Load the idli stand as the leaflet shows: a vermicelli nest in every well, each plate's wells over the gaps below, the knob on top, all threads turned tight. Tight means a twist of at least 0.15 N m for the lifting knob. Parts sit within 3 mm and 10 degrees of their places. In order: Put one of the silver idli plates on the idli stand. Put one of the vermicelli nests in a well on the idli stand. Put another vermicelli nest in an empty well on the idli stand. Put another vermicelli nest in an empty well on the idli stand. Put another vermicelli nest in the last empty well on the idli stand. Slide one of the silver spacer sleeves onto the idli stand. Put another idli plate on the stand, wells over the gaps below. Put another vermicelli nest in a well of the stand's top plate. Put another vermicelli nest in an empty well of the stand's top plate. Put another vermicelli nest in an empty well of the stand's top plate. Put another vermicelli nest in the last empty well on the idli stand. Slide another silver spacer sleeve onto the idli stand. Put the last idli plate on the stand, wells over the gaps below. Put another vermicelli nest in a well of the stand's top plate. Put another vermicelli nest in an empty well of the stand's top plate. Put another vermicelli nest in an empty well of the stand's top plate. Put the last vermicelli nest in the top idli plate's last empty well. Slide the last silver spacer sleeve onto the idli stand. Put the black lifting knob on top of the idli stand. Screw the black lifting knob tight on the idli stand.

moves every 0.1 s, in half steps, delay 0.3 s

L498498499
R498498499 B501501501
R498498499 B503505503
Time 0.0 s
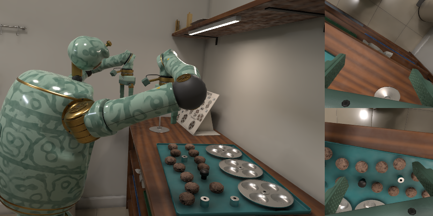C511 R508555473500600501449499586110e520518404 L456556571500600500450500587110e392518597

L500500500 B505509505
B508514508
B511519510
B513523512
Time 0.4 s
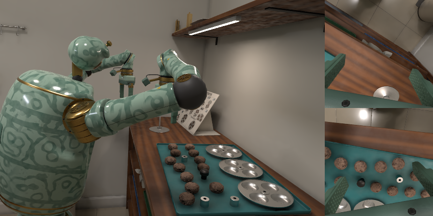C511 R508554475500600501449499586110e521518406 L455555572499600500449499586110e391518598

B516527515
L498500501 B518530518
B519533519
B521536520
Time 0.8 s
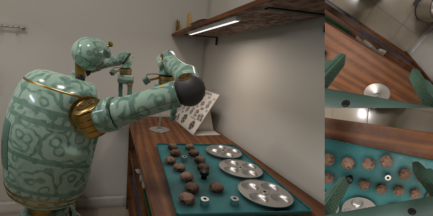C511 R507555488500600501446499584110e522518418 L452556584499600500447500585110e387518607

B522538521
B522540522
B523541523
B523541523
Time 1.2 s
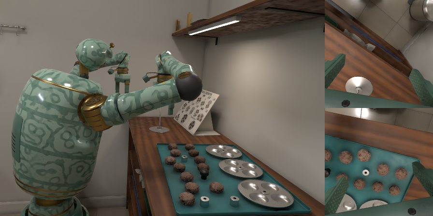C511 R505554512500600501441499581110e524518441 L444556604500600500442500581110e379518622

B523541523
B523540523
B522537522
B521536520
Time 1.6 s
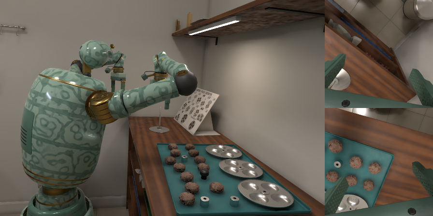C511 R501555539500600501436499577110e524518470 L433556627499600500436500577110e367518640

B519533518
B518531517
B516527515
B514523513
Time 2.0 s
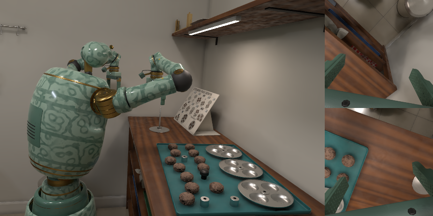C511 R495555564500600500431499573110e523518497 L422556648499600500432500573110e355518657

B511518511
B508514508
B505510505
B503505503
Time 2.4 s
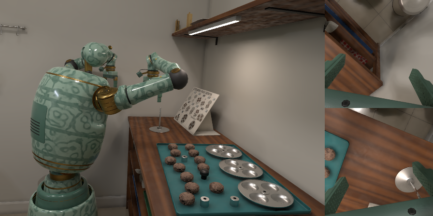C511 R490555581500600500428500570110e521518516 L414556662500600500429500570110e346518669

hold
hold
hold
hold
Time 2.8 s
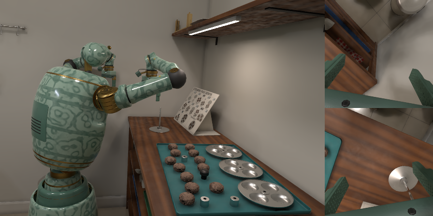C511 R488554586500600500427500569110e519518524 L411556666500600500428500569110e342518673

hold
hold
R512504481499516502460
R529508461497534503460
R548514439496550505460
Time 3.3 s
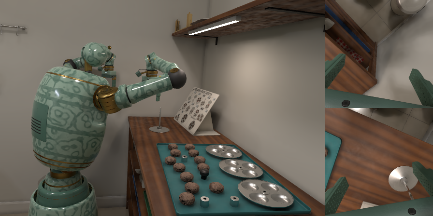C511 R488554586500600501427499569110e519518524 L411556666499600500428500569110e342518673

R559518424496564505474
R564520413496572507500
R566520411496574507500
R566520411498576508500
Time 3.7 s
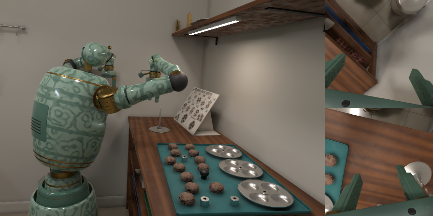C511 R494556579497600499444499583058e521522515 L411556666500600500428500569110e342518673

R566520411498576508500
R566520411500576508500
R566520413500574508500
R568520412502574507500
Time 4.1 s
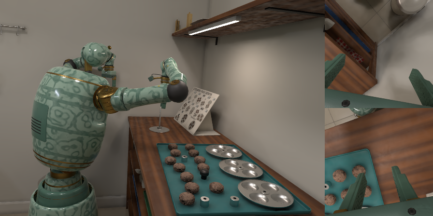C511 R508561561491600501495499600044e519531493 L411556666500600500428500569110e342518673

R568522412503576505500
R566522411505576506500
R566520411505576506500
R569520410505576504500
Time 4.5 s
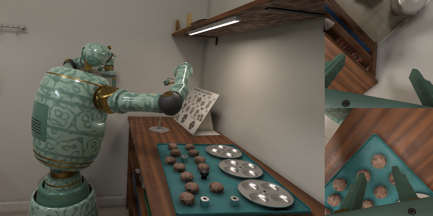C511 R522565542486599509548499588044e511541475 L411556666500600500428500569110e342518673

R568520412506576502500e459532463
R569522410508576502500e465534471 Le500500500
R571522411508576500500e468532476
R571520411507578498500e472528481
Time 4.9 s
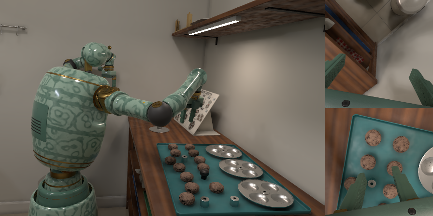C511 R537570524489597520587500549044e502549463 L411556666500600500428500569110e342518673

R569520410507578496500e479528487
R569520410507578496500e482526490
R569522410506576493500e487522494
R569522410506576493500e489514495
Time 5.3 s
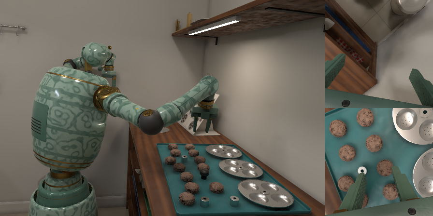C511 R551575505501596529600500494044e495555458 L411556666500600500428500569110e342518673

R571520411507578492500e491508495
R571520409505578491500e496504499
R571520409503578490500e502496501
R571518411502578488500
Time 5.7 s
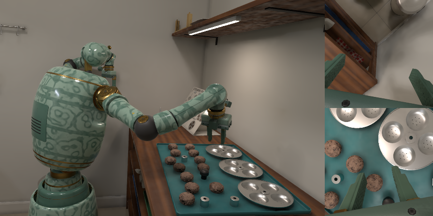C511 R566580486520594529581501442044e492560456 L411556666500600500428500569110e342518673

R571518411502578488500
R571518411500578487500
R571518411498578487500
R568524412497576489500
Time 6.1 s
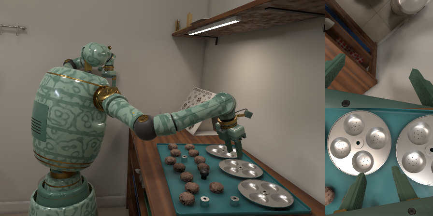C511 R580585467537591516537501407044e492559456 L411556666500600500428500569110e342519673

R564532421495568488500
R543540446495546490500
R521540471495524494500
R508526488497510497500
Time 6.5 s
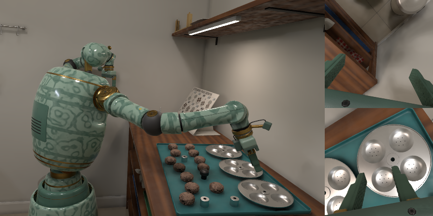C511 R595590448545589492482501402044e500555462 L411556666500600500428500569110e342519673

hold
hold
hold
hold
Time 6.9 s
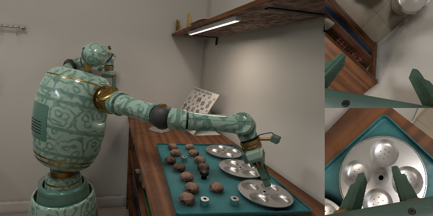C511 R601599441545587480460500408044e505551467 L411556666500600500428500569110e342519673

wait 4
R499502498500514500500
R499508498501528498500
R499512498501534498500
R499514498500534500500
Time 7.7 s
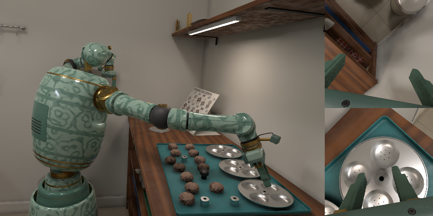C511 R601599441545587479460500408044e505551467 L411556666499600500428500569110e342519673

R499520498500530500500
R499524498500522500500
R499516498500512500500
hold
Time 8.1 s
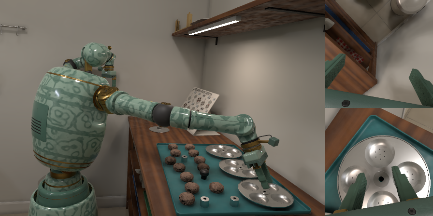C511 R601601440540587470440500420044e508549470 L411556666499600500428500569110e342519673

hold
hold
R500502500
R499506502
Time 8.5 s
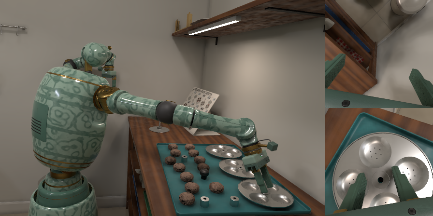C511 R601605440537587466432500427044e510548473 L411556666499600500428500569110e342519673

R499508502
R500508500
R500508500
R500508500
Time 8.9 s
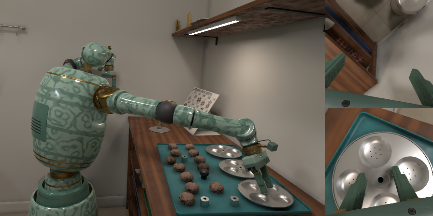C511 R601605440537587466432500427044e511548473 L411556666499600500428500569110e342519673

R500500500
hold
hold
hold
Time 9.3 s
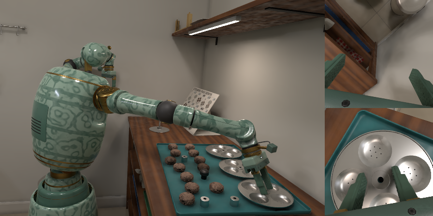C511 R601606440537586466432500427044e511548474 L411556666500600500428500569110e342518673

R498498499
hold
R498500499500500500478
hold
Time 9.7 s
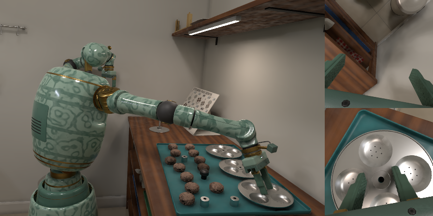C511 R601606440537587466432500427044e511548474 L411556666499600500428500569110e342519673

hold
hold
hold
hold
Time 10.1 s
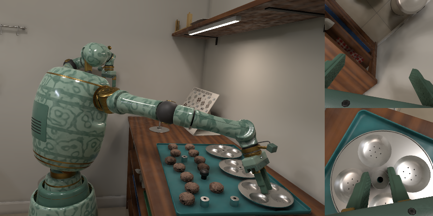C511 R601606440537587466432500427030e511548474 L411556666500600500428500569110e342519673

R498474501500498500490
R495448509
R482434532502494501500
R469432560500490500500
R459446580500488500500e456526453
R451470592500486500500e460516461
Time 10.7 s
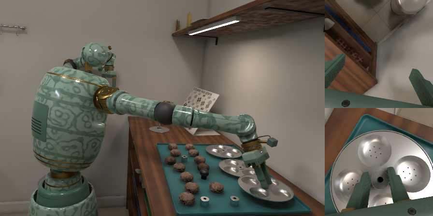C511 R600600442537587467433500426030e509548471 L411556666499600500428500569110e342519673

R457486579500488500500e469504470
R477494541e487498488
R492500512501498502500e500500500
R500502500501498502503
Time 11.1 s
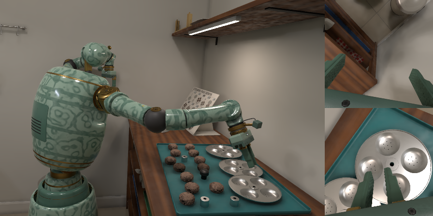C511 R591590459541586470441500419020e500553462 L411556666499600500428500569110e342518673

hold
R498498499
hold
hold
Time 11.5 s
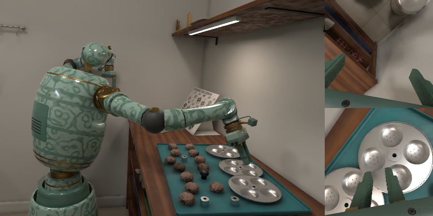C511 R590590462541587471442500418023e498553460 L411556666499600500428500569110e342518673

R504504478502502501521
R511510455504504501500
R517524436504506501500
R519536429504506499500
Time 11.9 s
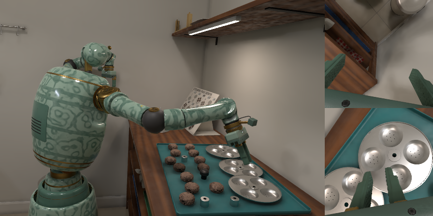C511 R590590462541587471442500418037e498553460 L411556666499600500428500569110e342519673

R514542446502504499500
R506540475
R500526492501502498500
hold
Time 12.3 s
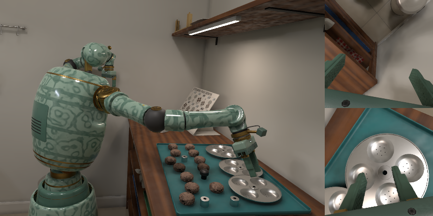C511 R594596449539588473439502421044e500553462 L411556666500600500428500569110e342519673

R501500498500500500500
hold
hold
hold
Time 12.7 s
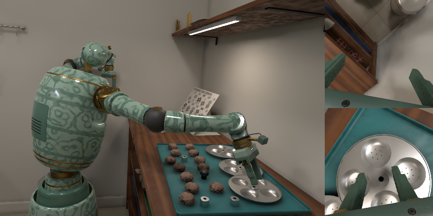C511 R594601447539588473438503421044e500553462 L411556666500600500428500569110e342519673

R498504501
R499508502
R500510500
R500510500
R498510499
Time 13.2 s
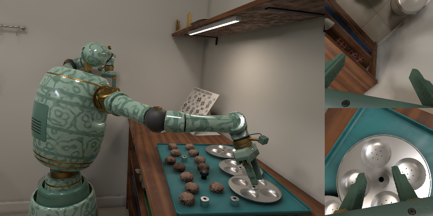C511 R594601447539588473438503421044e501553462 L411556666499600500428500569110e342518673

R498508499
R500508500499500502500
R500510500
R500510500
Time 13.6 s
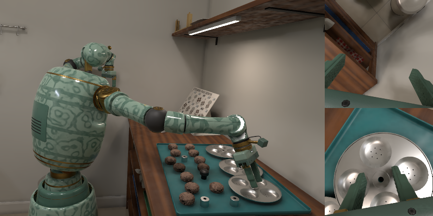C511 R594604447539588472438503421044e501553462 L411556666499600500428500569110e342518673

R498508499
R498498499
hold
hold
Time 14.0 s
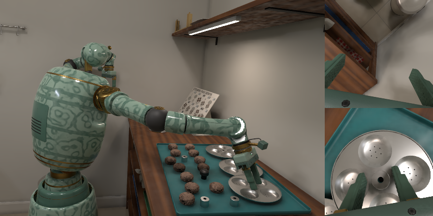C511 R594606447538588472438502421044e501553463 L411556666499600500428500569110e342519673

hold
hold
R500500500
R500500500500500500478
hold
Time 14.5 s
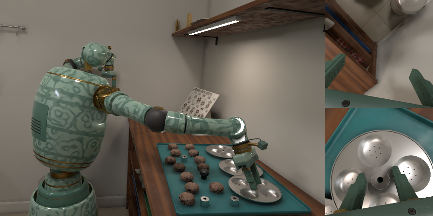C511 R594606447538588472438502421044e501553463 L411556666499600500428500569110e342519673

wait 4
R498500499500500500490
hold
R500492500
R500478500
R500464500499500498500
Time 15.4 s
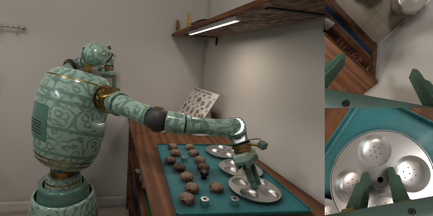C511 R594606447538588472438502421030e501553463 L411556666499600500428500569110e342518673

R498456499497500497500
R498454499496502499500
R500456500494502498500
R499468502
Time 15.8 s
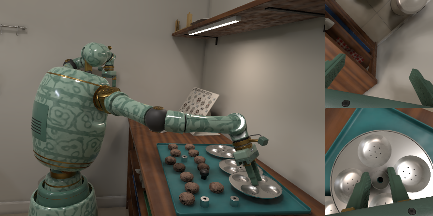C511 R594601447539588472438502421030e501552463 L411556666499600500428500569110e342519673

R500484500
hold
hold
R496498505
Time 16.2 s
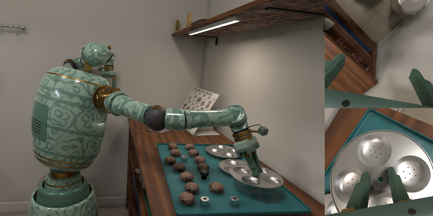C511 R594593447539587469438500422030e500551462 L411556666499600500428500569110e342518673

R487494523500496500500
R476490545500492500500
R465486569500490500500
R457484587500486500500
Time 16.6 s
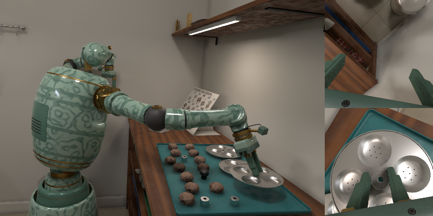C511 R594593448539587469438500422030e500551462 L411556666499600500428500569110e342518673

R452484596501484502500
R450484598501484502500
R450484598501484502500
R450482598502484501500
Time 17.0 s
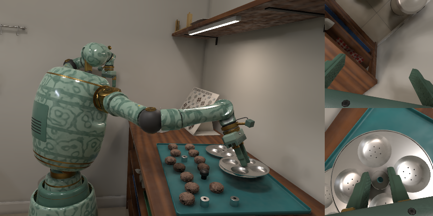C511 R586590463543586472445500416030e495553458 L411556666499600500428500569110e342518673

R452482598502484501500
R452482598502484501500
R451482600499484502500
R450482598499484502500
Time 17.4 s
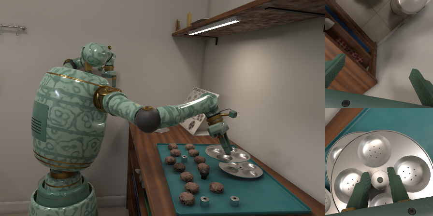C511 R576587484545586477455500411030e493552456 L411556666499600500428500569110e342518673

R450482598502484501500
R449482600502484501500
R452482598500484500500
R452482598499484502500
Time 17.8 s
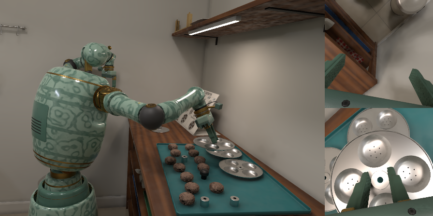C511 R566583505547586482466500406030e496549458 L411556666499600500428500569110e342518673

R452482598501484502500
R450482598502484501500
R450482598500484500500
R452480598500484500500e548478569
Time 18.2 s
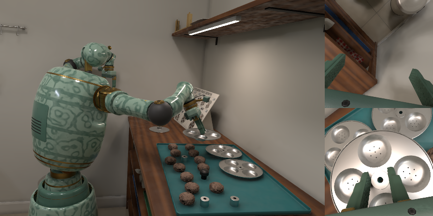C511 R555580525549586488477500403030e503547464 L411556666499600500428500569110e342518673

R451480600500484500500e547472573
R450480598502484501500
R450482598502484501500
R452482598500484500500e531464591
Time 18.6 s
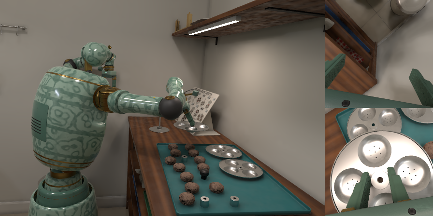C511 R545576546550586494488500401030e513544477 L411556666499600500428499569110e342518673

R450482598500484500500e522450592
R452478598500484500500e515448590
R452478598502484501500e510462593
R450482598502484501500e504472597
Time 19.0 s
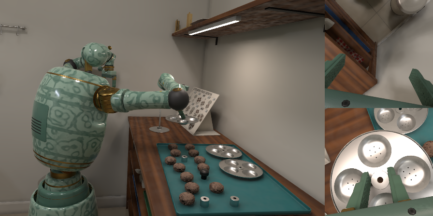C511 R535573567550586499500499400030e521538495 L411556666499600500428500569110e342518673

R452482596502484501500e497470593
R454480591502484501500e489466584
R460484576502486501500
R471488556502490501500
